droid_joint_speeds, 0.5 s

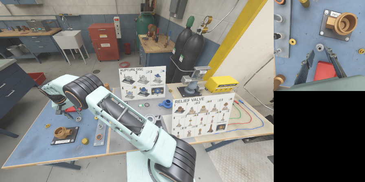R joints -53 60 5 57 -5 64 31, 398 544 959, 0 0 -100, -46 89 0, 44. Torso joints 438. Base. Camera 0 126 1576, 69 -8 -72, -11 -99 0

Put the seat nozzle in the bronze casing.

[-0.01, 0.11, -0.01, -0.02, 0.00, -0.09, 0.00, 0.74, 0.000, 0.000, 0.000, 0.000]
